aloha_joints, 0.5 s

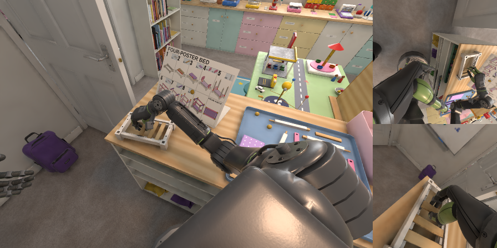R joints 28 17 -15 92 37 -74 -22, 560 -158 69, 11 1 -99, 77 63 9, 16, tips 15 31 124, 24 61 125, 6 62 125, -10 43 56, -22 42 51. L joints -64 130 41 82 161 -63 70, 490 203 242, -22 -96 -17, -17 -14 98, 96, tips 15 12 123, 21 -106 124, 4 -106 125, -13 -107 122, -28 -104 102. Torso joints 453. Base. Head -37 49. Camera 85 -46 619, 52 -39 -76, -61 -80 0
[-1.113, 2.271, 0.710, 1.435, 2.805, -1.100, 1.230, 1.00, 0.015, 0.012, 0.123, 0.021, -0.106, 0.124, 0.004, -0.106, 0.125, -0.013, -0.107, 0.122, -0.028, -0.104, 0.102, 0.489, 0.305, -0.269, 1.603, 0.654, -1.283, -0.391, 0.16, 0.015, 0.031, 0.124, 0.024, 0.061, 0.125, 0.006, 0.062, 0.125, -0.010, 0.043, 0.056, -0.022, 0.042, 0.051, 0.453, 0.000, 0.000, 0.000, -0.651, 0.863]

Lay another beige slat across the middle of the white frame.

[-1.113, 2.271, 0.710, 1.435, 2.805, -1.100, 1.230, 1.00, 0.015, 0.012, 0.123, 0.021, -0.106, 0.124, 0.004, -0.106, 0.125, -0.013, -0.107, 0.122, -0.028, -0.104, 0.102, 0.476, 0.303, -0.263, 1.589, 0.648, -1.249, -0.396, 0.01, 0.015, 0.043, 0.121, 0.023, 0.055, 0.124, 0.006, 0.056, 0.123, -0.010, 0.043, 0.056, -0.022, 0.042, 0.051, 0.453, 0.000, 0.000, 0.000, -0.650, 0.863]
